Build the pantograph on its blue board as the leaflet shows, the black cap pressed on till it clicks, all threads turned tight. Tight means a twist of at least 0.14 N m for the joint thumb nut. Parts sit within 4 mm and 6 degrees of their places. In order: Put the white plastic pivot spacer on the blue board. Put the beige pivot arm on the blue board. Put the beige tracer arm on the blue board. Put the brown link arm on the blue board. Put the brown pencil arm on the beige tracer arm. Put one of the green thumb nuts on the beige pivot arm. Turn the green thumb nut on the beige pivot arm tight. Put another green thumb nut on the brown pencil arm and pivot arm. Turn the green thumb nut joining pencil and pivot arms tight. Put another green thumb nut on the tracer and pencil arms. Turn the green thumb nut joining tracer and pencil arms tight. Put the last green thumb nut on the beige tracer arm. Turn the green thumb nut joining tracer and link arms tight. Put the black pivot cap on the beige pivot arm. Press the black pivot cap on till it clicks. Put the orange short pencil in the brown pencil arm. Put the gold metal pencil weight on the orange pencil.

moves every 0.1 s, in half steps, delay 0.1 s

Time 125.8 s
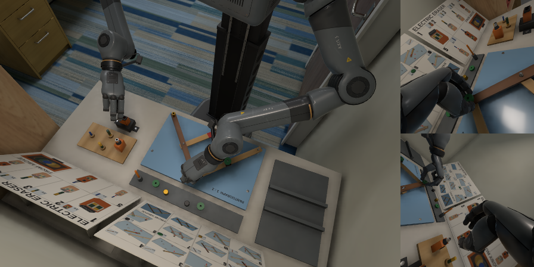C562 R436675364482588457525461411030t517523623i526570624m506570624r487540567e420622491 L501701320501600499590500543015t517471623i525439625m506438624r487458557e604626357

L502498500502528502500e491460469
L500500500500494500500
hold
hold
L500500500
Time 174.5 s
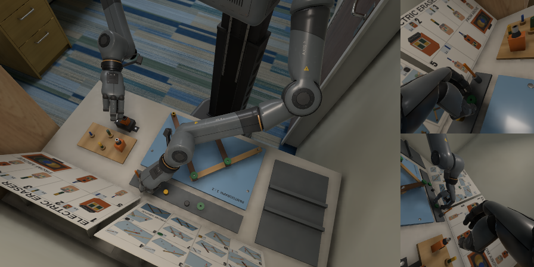C562 R436675364482588457524461411030t517523623i526570624m506570624r487540567e420622491 L467708315500600501586500551029t517476624i526431625m506430625r487460566e571631351

L500506500
Li500499500
hold
Lt500496500i500503500m500503500
Lt500494500i500505500m500506500
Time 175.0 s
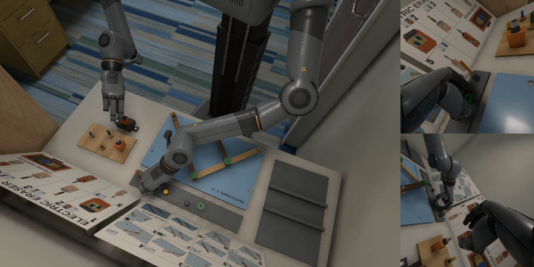C562 R436675364482588457524461411030t517523623i526570624m506570624r487540567e420622491 L467711315500600500586500551029t517476624i526431625m506431625r487460566e570632352

hold
Lt500493500i500505500m500506500
Lt500493500i500505500m500506500
Lt500495499i500505500m500506499
Lt500494499i500501500m500502499
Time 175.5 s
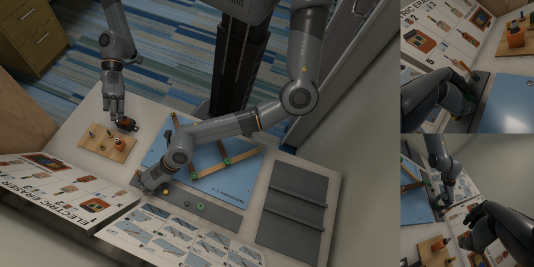C562 R436675364482588457524461411030t517523623i526570624m506570624r487540567e420622491 L467710316500600500586500551018t516473625i525438625m506439625r487460566e570632351

Lt501488497i500503499m500504498r500500499
Lt502481495i500506498m500506497r500500497
Lt502478493i499508497m500508496
L500500498m500509496r500500497
L500480498i499509497r500500497
L500454502500496500500m500510496r500500497
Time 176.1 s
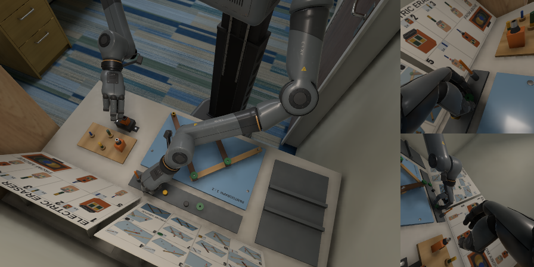C562 R436675364482588457524461411030t517523623i526570624m506570624r487540567e420622491 L467710316500600501586499551015t516470624i525438625m506439625r487460563e570632351

L509432515500484500500t502481494r500500497e529486491
L520428531500468498500e536496500
L530450544500452498500r500499497e532518519
L536480555500442500500e522538535
L536494559500436500500e511546543
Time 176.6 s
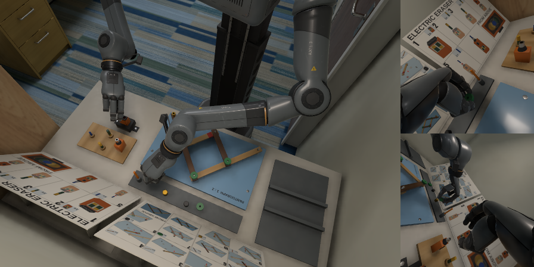C562 R436675364482588457524461411030t517523623i526570624m506570624r487540567e420622491 L471696321501600500572499569015t517470624i525438625m506439625r487459559e577631352

L536498559500434498500r500499499e500546545
L536502559500436498500e492544548
L537502561500436498500e486542549
L537502561500436498500
L536502559500436498500
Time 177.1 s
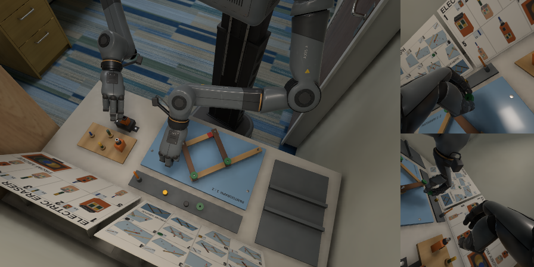C562 R436675364482588457524461411030t517523623i526570624m506570624r487540567e420622491 L481695337500600501521499598015t517470624i525438625m506439625r487458557e578643364

L533502553500442498500
L530504548500450498500
L522510535500462498500
L514514522500474498500
L508510511
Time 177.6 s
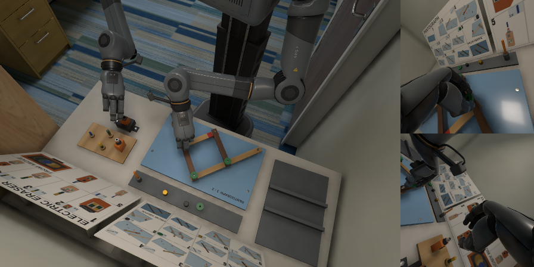C562 R436675364482588457524461411030t517523623i526570624m506570624r487540567e420622491 L490696350500600500473500596015t517470624i525438625m506439625r487458557e574652377

Le497498496
hold
L500500500
hold
L498502502
L498506500500498500500
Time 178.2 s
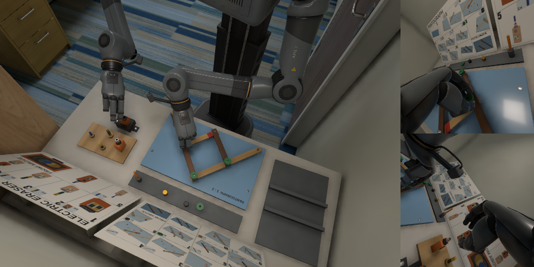C562 R436675364482588457524461411030t517523623i526570624m506570624r487540567e420622491 L491697351501600500468500595015t517470624i525438625m506439625r487458557e573652378

L500510500
L500510500
L500510500
L500510500
L502512500
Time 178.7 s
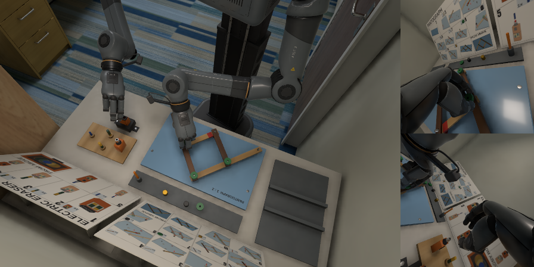C562 R436675364482588457524461411030t517523623i526570624m506570624r487540567e420622491 L491700351501600500467500594015t517470624i525438625m506439625r487458557e572652379

L500512500
L500506500
L500500500
hold
L500500500
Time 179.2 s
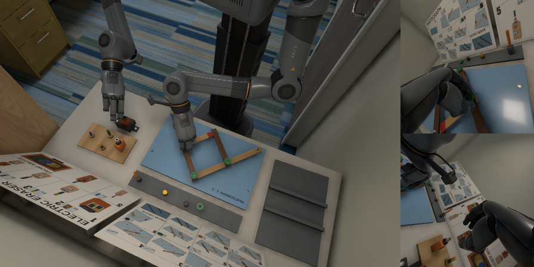C562 R436675364482588457524461411030t517523623i526570624m506570624r487540567e420622491 L491702351501600500467500594015t516470624i525438625m506439625r487458557e572653379

hold
hold
hold
L500500502500512500500
L498498502500524500500
L500498500502536500500
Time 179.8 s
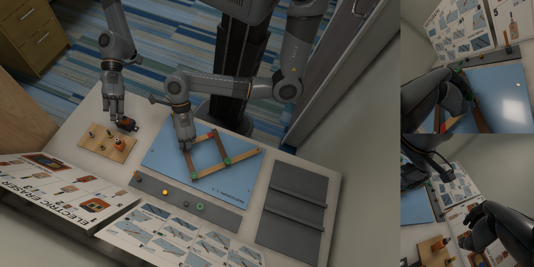C562 R436676364482588457524461411030t517523623i526570624m506570624r487540567e420622491 L491701351501600500472500596015t517470624i525438625m506439625r487458557e573652379

L500498500502550502500
L498498502500564502500e556470458
L500500502500572500500
L500500502500576500500
L500500502502576502500e555446452
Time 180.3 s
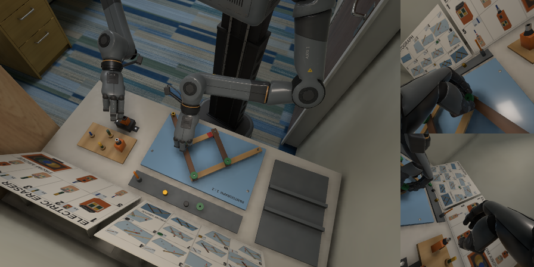C562 R436675364482588457524461411030t517523623i526570624m506570624r487540567e420622491 L490701351501600500527500596015t517470624i525438625m506439625r487458557e586646370

L500498502502578502500
L500498500502578502500
L500500500502576502500
L502500502500576500500e516430451
L502498500500578500500
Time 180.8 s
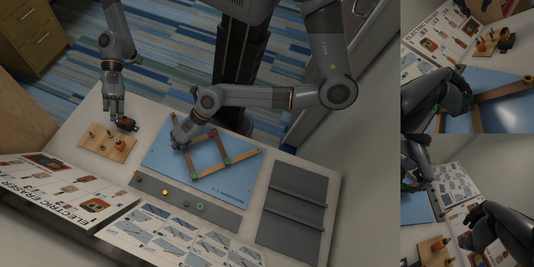C562 R436675364482588457524461411030t517523623i526570624m506570624r487540567e420622491 L490701351501600499584500554015t517470624i525438625m506439625r487458557e597631357

L500500498502574502500
L500500498502556502500
L500498500502536500500
L500498500502526500500
L500500500502526500500
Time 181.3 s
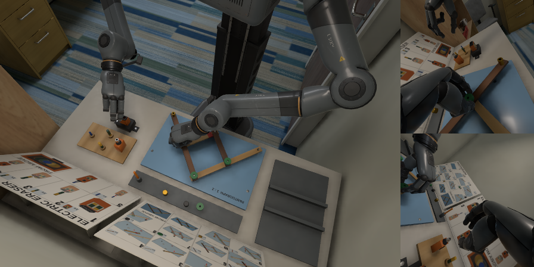C562 R436676364482588457524461411030t517523623i526570624m506570624r487540567e420622491 L490701352500600499600500504015t517470624i525438625m506439625r487458557e595615346

L500500500500526500500
L500500500500524500500
L500498500502520500500t501482495i499510497r500499499
L500498500502516500500
L500500500500514500500
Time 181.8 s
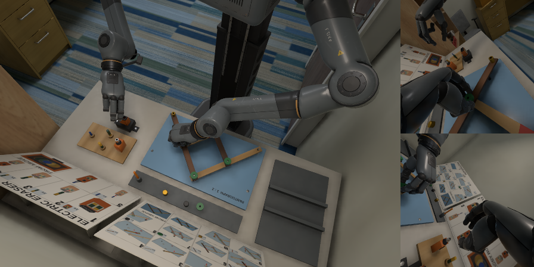C562 R436675364482588457524461411030t517523623i526570624m506570624r487540567e420622491 L490701351500600499598500482015t517470624i525438625m506439625r486457556e590606340

L500500500500516500500
L500500500500516498500e476478488
L500500500500514498500
L500498502500514500500
L500498502500514500500
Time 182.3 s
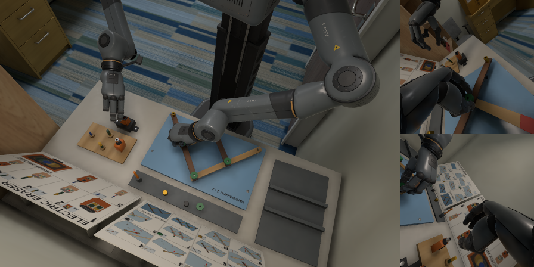C562 R436676364482588457524461411030t517523623i526570624m506570624r487540567e420622491 L490701352500600499595500469015t516471624i525439625m506439625r486457556e584600337

L500500502500514500500
L500500502502514500500
L500500500502514500500e454460490
L500500502500512498500
L500498502500510498500
